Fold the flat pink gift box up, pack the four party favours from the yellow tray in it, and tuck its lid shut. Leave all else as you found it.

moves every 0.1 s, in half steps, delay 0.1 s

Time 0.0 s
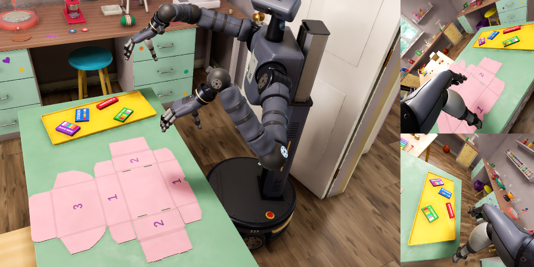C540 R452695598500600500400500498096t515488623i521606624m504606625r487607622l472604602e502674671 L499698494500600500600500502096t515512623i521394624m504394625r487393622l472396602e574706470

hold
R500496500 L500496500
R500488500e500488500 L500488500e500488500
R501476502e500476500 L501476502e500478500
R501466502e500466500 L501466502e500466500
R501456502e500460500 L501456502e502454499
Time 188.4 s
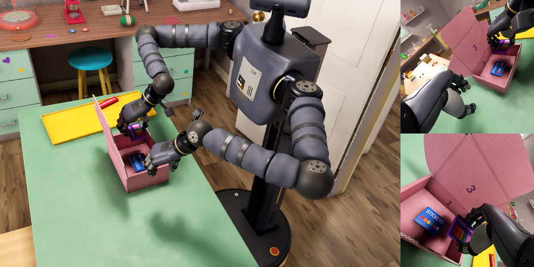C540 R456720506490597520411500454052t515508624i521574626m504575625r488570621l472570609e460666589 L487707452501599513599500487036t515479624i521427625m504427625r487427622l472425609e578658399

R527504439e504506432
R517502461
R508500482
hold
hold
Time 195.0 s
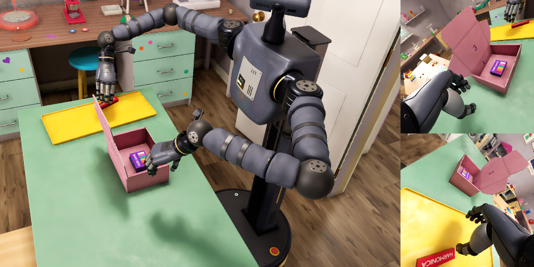C540 R420725571485599498526502404068t515506624i521589626m504589625r487589621l473590609e481663638 L487707452501599513599500487036t515479624i521427625m504427625r487427622l472425609e578657399

R483504529500464497500e475504469
R483504529502464499500
R483506529502464499500
R484506530500464497500
R484506527500466497500
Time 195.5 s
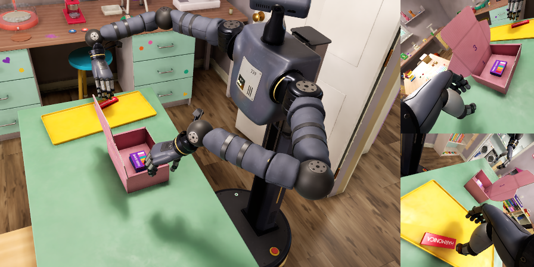C540 R416726578488599493557501418068t515506624i521589626m504589625r487589621l473590609e474665630 L487707452501599513599500487036t515479624i521427625m504427625r487427622l472425609e578658399

R484506524500470500500
R489504518500476500500
R494502511502484499500
R497500505
R498498501500498500500
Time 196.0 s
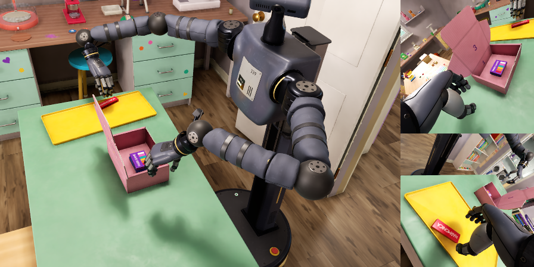C540 R412728584492599490576500434068t515506624i521589626m504589625r487589621l473590609e469666621 L487707452501599514599500487036t515479624i521427625m504427625r487427622l472425609e578658399

hold
R500500500
R501502502t500504500i500497500m500496500r500495500l500496500
R504512502t500512500i500489500m500488500r500488500l500488500
R505522503i500489500m500488500
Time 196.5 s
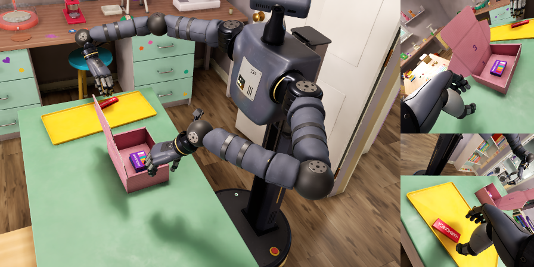C540 R412728584492599490576500435067t515506624i521588626m504588625r487588621l473589609e468666620 L487707452501599514599500487036t515479624i521427625m504427625r487427622l472425609e578658399

R505528503500502500500t500501500i500500499m500499500r500496500l500497500
R505528503t501505500i500498500m500499500r500498500l500499500
R507526505t500499500i500499500
R507526505t500504500i500494500m500496500
R507526505500502500500t500501500i500497500
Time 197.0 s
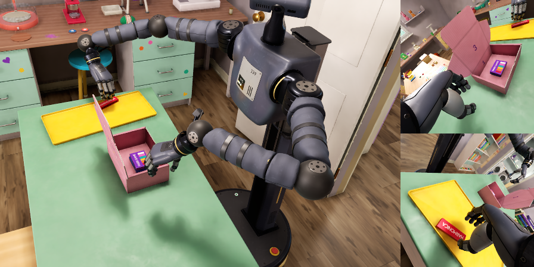C540 R414734585492599490576500435048t515517625i521579626m504579625r487578621l473579609e469669621 L487707452501599514599500487036t515479624i521427625m504427625r487427622l472425609e578658399

R505526503t500504500m500499500
R504524502t500501500m500499500
R500522500
R500524500t500499500e498504491
R502526499t500499500 L500500500
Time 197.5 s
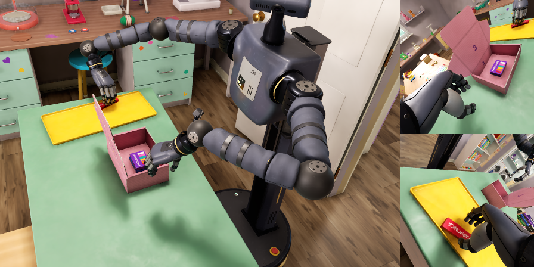C540 R415741586492599490575499434043t515519625i521577625m504576625r487577621l473579609e470672621 L487707453501599514599500487036t515479624i521427625m504427625r487427622l472425609e578658399

R500522500
R500518500
hold
hold
Rt500504500i500496500m500496500r500496500l500495500
